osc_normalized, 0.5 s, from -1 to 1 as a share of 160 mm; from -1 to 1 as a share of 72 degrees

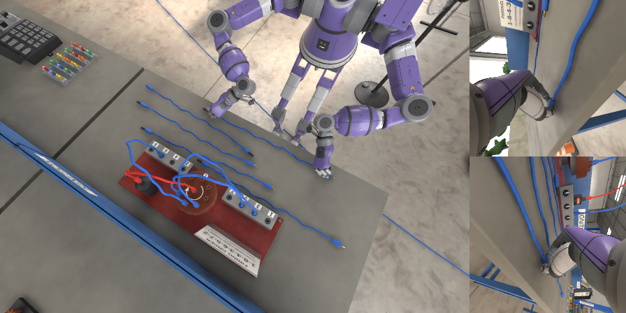R 539 -298 14, 1 -71 -71, 100 1 0, 3, tips 15 34 124, 16 59 125, 7 44 64, -10 42 57. L 532 293 15, 1 71 -71, -100 2 0, 3, tips 15 -34 124, 17 -59 126, 6 -44 64, -10 -41 57. Base. Camera 969 123 871, -32 -22 -92, -54 84 -1

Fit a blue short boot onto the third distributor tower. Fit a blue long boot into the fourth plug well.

[-0.001, 0.061, 0.424, 0.117, -0.017, -0.016, 1.00, 0.007, 0.044, -0.019, 0.006, -0.045, -0.023, 0.000, 0.000, 0.000, 0.000, 0.000, 0.000, 0.002, -0.060, 0.419, -0.116, -0.016, 0.020, 1.00, 0.013, -0.043, -0.022, 0.008, 0.036, -0.023, 0.000, 0.000, 0.000, -0.006, -0.015, -0.009, 0.000, 0.000, 0.000]
